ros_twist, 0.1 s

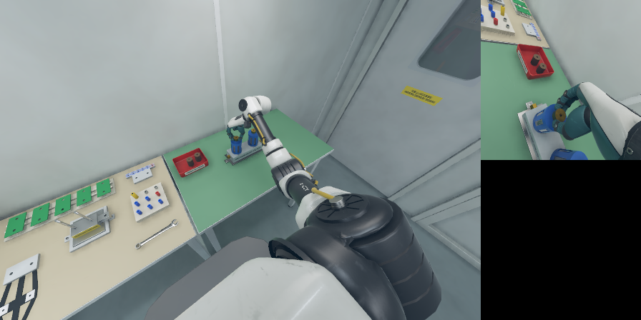R 570 -371 147, -1 0 -100, 82 58 -1, 19, tips 14 29 124, 24 61 125, 6 64 125, -10 43 56, -22 42 51. Base. Head -34 50. Camera 56 -50 701, 53 -36 -77, -56 -83 0

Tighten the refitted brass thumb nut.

twist: {linear: {x: 0.000, y: 0.000, z: 0.000}, angular: {x: -0.01, y: 0.01, z: -1.96}}
gripper: {position: 0.004}
thumb: {thumb_x: 0.011, thumb_y: 0.027, thumb_z: -0.007}
index: {index_x: -0.002, index_y: -0.017, index_z: -0.008}
middle: {middle_x: 0.001, middle_y: -0.014, middle_z: -0.003}
ring: {ring_x: 0.000, ring_y: 0.000, ring_z: 0.000}
little: {little_x: 0.000, little_y: 0.000, little_z: 0.000}
cmd_vel: {linear: {x: 0.000, y: 0.000}, angular: {z: 0.00}}
head: {pan: 0.00, tilt: 0.00}
